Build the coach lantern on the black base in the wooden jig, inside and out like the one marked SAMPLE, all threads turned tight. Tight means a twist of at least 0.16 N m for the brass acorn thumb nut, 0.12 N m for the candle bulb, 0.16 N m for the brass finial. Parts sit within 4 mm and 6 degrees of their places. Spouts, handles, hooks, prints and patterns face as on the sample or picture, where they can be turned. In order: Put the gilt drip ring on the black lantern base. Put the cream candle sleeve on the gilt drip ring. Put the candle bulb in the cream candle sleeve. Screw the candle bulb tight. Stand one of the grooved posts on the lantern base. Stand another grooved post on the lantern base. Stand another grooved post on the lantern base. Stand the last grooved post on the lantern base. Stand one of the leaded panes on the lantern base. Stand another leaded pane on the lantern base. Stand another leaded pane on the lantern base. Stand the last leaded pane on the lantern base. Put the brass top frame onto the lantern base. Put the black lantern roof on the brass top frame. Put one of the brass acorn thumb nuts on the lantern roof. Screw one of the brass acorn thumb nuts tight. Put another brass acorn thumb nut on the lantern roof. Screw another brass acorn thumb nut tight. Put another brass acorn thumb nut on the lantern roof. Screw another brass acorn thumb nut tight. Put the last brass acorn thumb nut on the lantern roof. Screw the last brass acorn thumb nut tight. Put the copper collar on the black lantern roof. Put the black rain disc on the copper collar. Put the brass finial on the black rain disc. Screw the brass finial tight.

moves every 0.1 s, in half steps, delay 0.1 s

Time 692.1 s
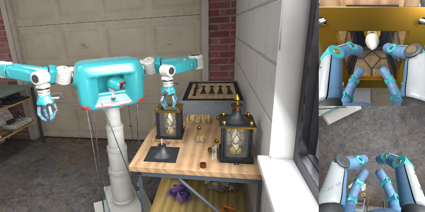C517 R349606558500600500427500432022t500482623i518500624m500518624r483500623e285543591 L507614606501600501416501446048t500533622i529500622m500471622r470500622e555558660

Lt500503501
L498494501
L498482501
L500466500
L499454498
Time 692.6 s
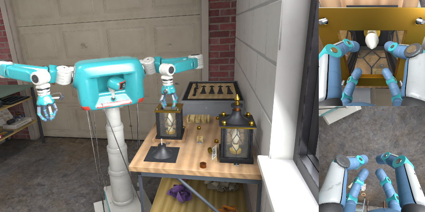C517 R349606558500600500427500432022t500482623i518500624m500518624r483500623e285543591 L507611606501600501416501446057t500535623i535500623m500465623r465500623e555558660

L497448492
L494454479
L490468465
L487488447
L484506431
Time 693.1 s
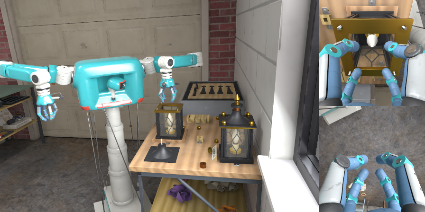C517 R349606558500600500427500432022t500482623i518500624m500518624r483500623e285543591 L505601600501600501416501446057t500535623i535500623m500465623r465500623e553554656

L480518414
L476526404
L476528404
L476528411498498501500
L480530422
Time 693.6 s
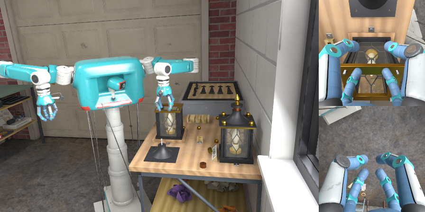C517 R349606558500600500427500432022t500482623i518500624m500518624r483500623e285543591 L500608576500600501416501446057t500535623i535500623m500465623r465500623e544560636

L481532430
L484534438
L486538443
L488544449
L488548455
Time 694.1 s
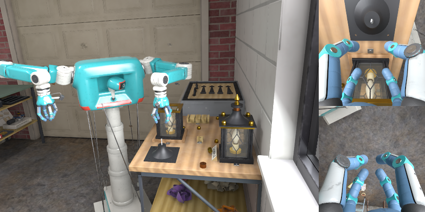C517 R349606558500600500427500432022t500482623i518500624m500518624r483500623e285543591 L495618558500600501416501445057t500535623i535500623m500465623r465500623e532565622

L489550464
L492554471
L494556479
L496558484
L497550492
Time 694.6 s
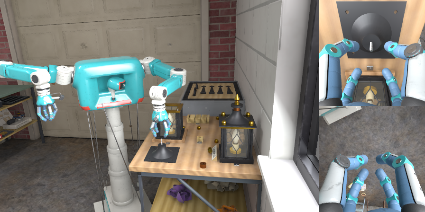C517 R349606558500600500427500432022t500482623i518500624m500518624r483500623e285543591 L493633549500600501416501445057t500535623i535500623m500465623r465500623e523572616

L497538499
L500520500498500501500
hold
hold
hold
hold
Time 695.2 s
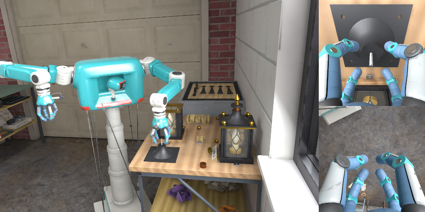C517 R349606558500600500427500432022t500482623i518500624m500518624r483500623e285543591 L493640548500600500416500445057t500535623i535500623m500465623r465500623e520577615

hold
L499496503
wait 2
L501508504
L501522504
L501532504
L501532502
L501526502
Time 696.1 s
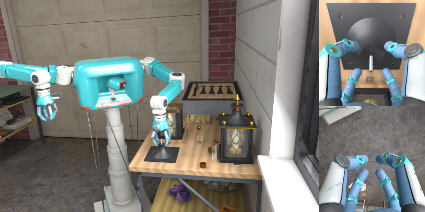C517 R349606558500600500427500432022t500482623i518500624m500518624r483500623e285543591 L493644549500600500416500445057t500535623i535500623m500465623r465500623e520579616

L499516503
L499506503
hold
hold
Lt500495500i495500500m500505500r505500500
hold
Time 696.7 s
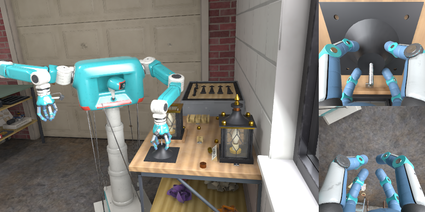C517 R349606558500600500427500432022t500482623i518500624m500518624r483500623e285543591 L493649549500600500416500445057t500535623i535500623m500465623r465500623e519581616

Lt500495500i495500500m500505500r505500500
Lt500495500i495500500m500505500r505500500
Lt500495500i495500500m500505500r505500500
Lt500495500i495500500m500505500r505500500
Lt500495500i495500500m500505500r505500500
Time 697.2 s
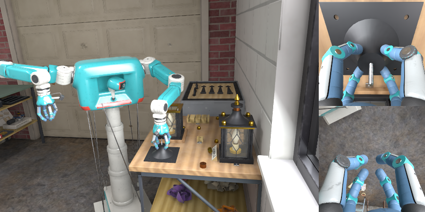C517 R349606558500600500427500432022t500482623i518500624m500518624r483500623e285543591 L493649549500600500416500445041t500527623i528500623m500472623r472500623e519581616

Lt500495500i497500500m500501500r505500500
Lt500498499m500503499r502500499
Lt500488495i482500492m500519492r517500493
Lt500477488i467500481m500534481r531500482
Lt500471482i460500472m500541472r539500473
L500488500
L500470500m500539473
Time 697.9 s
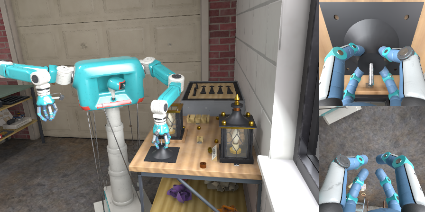C517 R349606558500600500427500432022t500482623i518500624m500518624r483500623e285543591 L493649549500600500416500445035t500523623i525500623m500475623r476500622e519582616

L500442500
L499414503
L499400503
L499400504
L500408506
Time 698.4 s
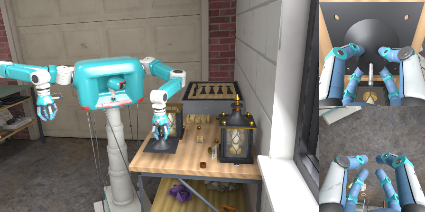C517 R349606558500600500427500432022t500482623i518500624m500518624r483500623e285543591 L493634549500600500416500445035t500523622i525500623m500475623r476500622e522573616

L502416512
L502424516
L504428522
L505434526
L506438530
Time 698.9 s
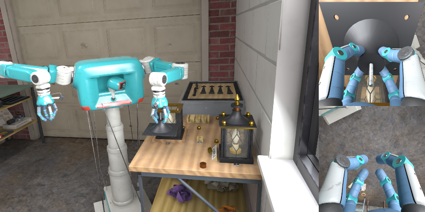C517 R349606558500600500427500432022t500482623i518500624m500518624r483500623e285543591 L494613552500600500416500445035t500523622i524500623m500475623r476500622e526563618

L507444536
L509448542
L510452545
L510458552
L512464557500502500500
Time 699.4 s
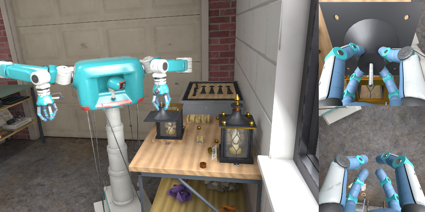C517 R349606558500600500427500432022t500482623i518500624m500518624r483500623e285543591 L496599562500600500416500445035t500523622i524500623m500475623r476500622e533556624

L513468561
L516472569
L517476577
L518480585
L519484593
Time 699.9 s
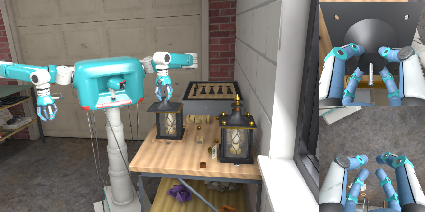C517 R349606558500600500427500432022t500482623i518500624m500518624r483500623e285543591 L500592579500600500416500446035t500523622i524500623m500475623r476500622e543552636

L520490593
L519496582
L514506567
L510514552
L508520535
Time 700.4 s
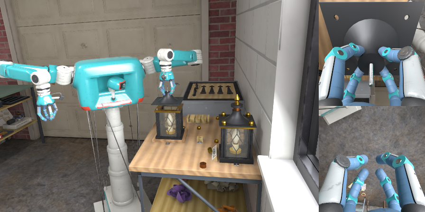C517 R349606558500600500427500432022t500482623i518500624m500518624r483500623e285543591 L505592601500600500416500446035t500523622i524500623m500475623r476500622e552551655

L503522520
L501516510
hold
hold
hold
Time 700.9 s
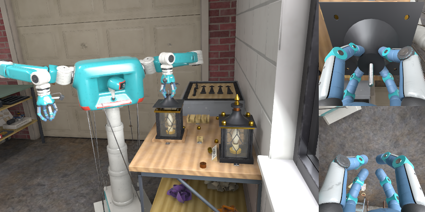C517 R349606558500600500427500432022t500482623i518500624m500518624r483500623e285543591 L507597606500600500416500446035t500523622i524500623m500475623r476500622e554552661

L499502503
L499508503
L499510503
L499508503
L499506503
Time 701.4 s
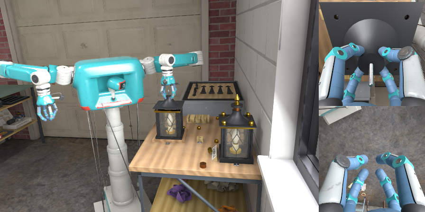C517 R349606558500600500427500432022t500482623i518500624m500518624r483500623e285543591 L507599606500600500416500446035t500523622i524500623m500475623r476500622e554553661

L499506503
L498508501
L498506501
L498502501
hold
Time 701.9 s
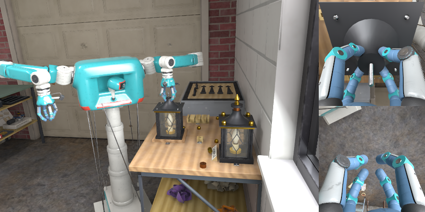C517 R349606558500600500427500432022t500482623i518500624m500518624r483500623e285543591 L507602606500600500416500446035t500523622i524500623m500475623r476500622e555554661

hold
L501498502t500485493i478499489m500523489r522499489
Lt500499500i499500500m500501500r501500500
Lt500501500i501500500m500499500r499500500
Lt500502500i502500500m500498500r498500500
Lt500503500i503500500m500497500r497500500
Lt500507500i507500500m500493500r493500500
Lt500508500r493500500
L499498503t500505500
Li502500500m500498500
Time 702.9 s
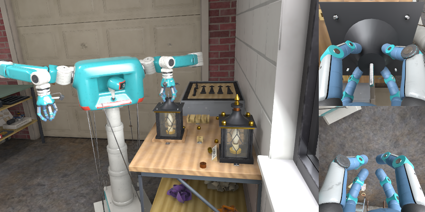C517 R349606558500600500427500432022t500482623i518500624m500518624r483500623e285543591 L507602606500600500416500446050t500531623i532500623m500468623r469500623e555554661

hold
L500490500
L500474500
L501456502500496500500
L501444504500492500500
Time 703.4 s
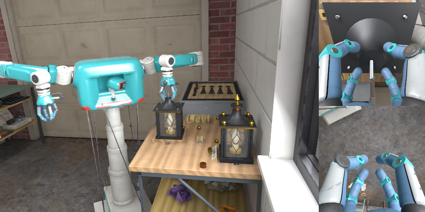C517 R349606558500600500427500432022t500482623i518500624m500518624r483500623e285543591 L507599606500600500416500446054t500533623i534500623m500466623r466500623e554554661

L506442504500484500500
L513444506500476500500e498470513
L521452512500472500500e500472523
L529464515500472500500e503480533
L536480519500472500500e503484539
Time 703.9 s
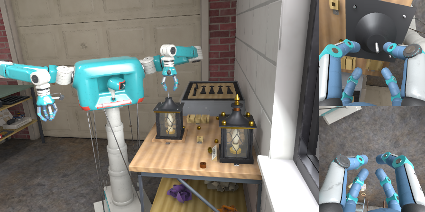C517 R349606558500600500427500432022t500482623i518500624m500518624r483500623e285543591 L510586608500600500428500431054t500533623i534500623m500466623r466500623e554547664

L546494522500472500500e504490547
L554510527500472500500
L562526531500472500500
L565536532500472500500
L567540531502472499500
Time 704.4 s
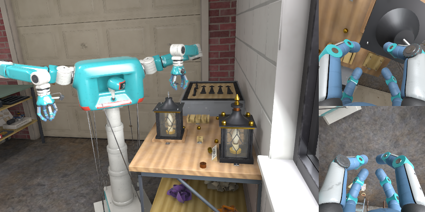C517 R349606558500600500427500432022t500482623i518500624m500518624r483500623e285543591 L524588614499600500448500414054t500533623i534500623m500466623r466500623e555544678

L562544531501472497500
L559546528499472498500
L554550525500472500500
L549552523500472500500
L542556521499472498500
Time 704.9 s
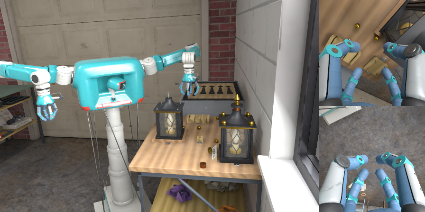C517 R349606558500600500427500432022t500482623i518500624m500518624r483500623e285543591 L540601621499600500473500404054t500533623i534500623m500466623r466500623e554544692

L538558518499472498500
L534560518500472500500
L529562515500472500500
L524566513500472500500
L520570510500472500500
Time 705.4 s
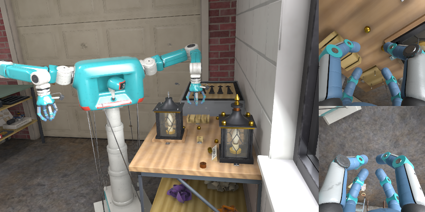C517 R349606558500600500427500432022t500482623i518500624m500518624r483500623e285543591 L550618626500600500499500400054t500533623i534500623m500466623r466500623e554545696

L515574507499474498500
L511576507499474498500
L506580504500472500500
L503582503500472500500
L501572502497474499500e507532483
